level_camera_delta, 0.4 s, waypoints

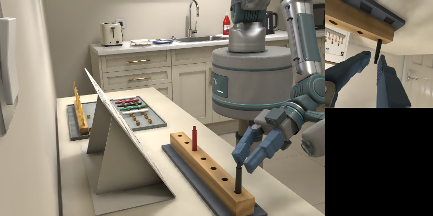R 170 328 621, -72 46 -52, 56 -6 -83, 22. Base. Camera 444, -1 30 95, 100 4 0

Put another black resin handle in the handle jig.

R463486651528490476499 B500500500
